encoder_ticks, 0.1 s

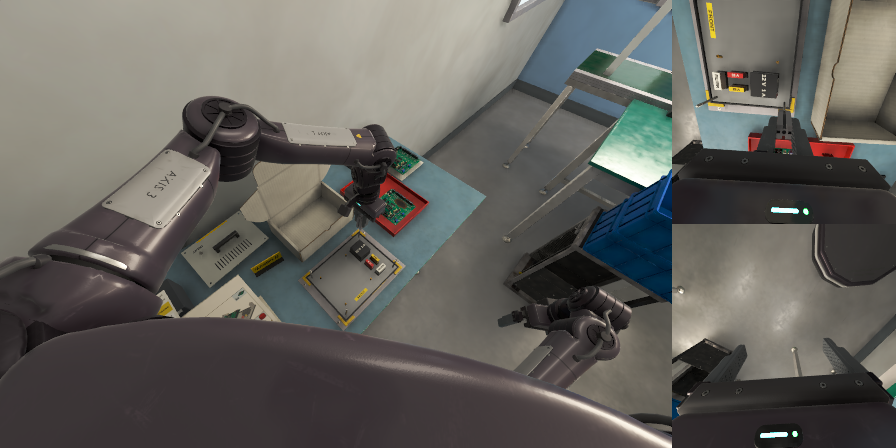R joints -4 -6 48 102 -12 -95 -36, 317 -469 48, 0 0 -100, 0 100 0, 110. L joints 85 2 -114 62 -66 7 116, 532 3 118, 0 0 -100, 59 81 0, 19. Torso joints 845. Base. Head 10 58. Camera 124 10 741, 52 9 -85, 17 -99 0
2008,1982,2597,3208,1906,964,1637,110,3021,2074,753,2759,1297,2123,3370,19,845,0,0,2048,2161,2707

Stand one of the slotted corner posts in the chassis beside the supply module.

2008,1982,2597,3207,1906,964,1637,110,3017,2071,751,2750,1299,2123,3366,0,845,0,0,2048,2160,2707
